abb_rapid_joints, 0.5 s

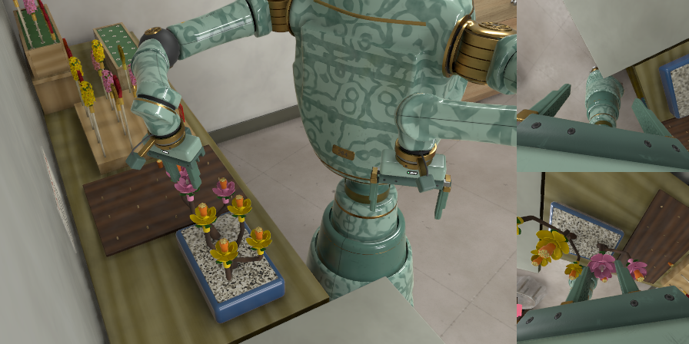R joints 86 33 -78 87 138 -131 92, 485 -182 276, -18 -3 -98, 17 -99 -1, 43. L joints 107 60 -108 143 -122 97 -103, 294 222 261, 0 0 -100, 41 -91 0, 110. Torso joints 388. Base. Camera 1011 473 949, -59 -51 -63, -62 79 -6
T_ROB_R: MoveAbsJ [86.2,32.8,-78.3,86.5,137.6,-131.0,91.7], vmax, fine, tool0;
T_ROB_R: g_MoveTo 42.5;
T_ROB_L: MoveAbsJ [107.0,60.1,-107.9,143.2,-121.7,97.2,-103.1], vmax, fine, tool0;
T_ROB_L: g_MoveTo 110.0;
Set_torso [387.6];
Set_base [0.0,0.0,0.0];

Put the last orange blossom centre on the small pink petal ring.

T_ROB_R: MoveAbsJ [91.6,38.0,-80.4,91.7,142.8,-131.4,96.5], vmax, fine, tool0;
T_ROB_R: g_MoveTo 42.4;
T_ROB_L: MoveAbsJ [107.0,59.9,-107.9,143.3,-121.7,97.3,-102.8], vmax, fine, tool0;
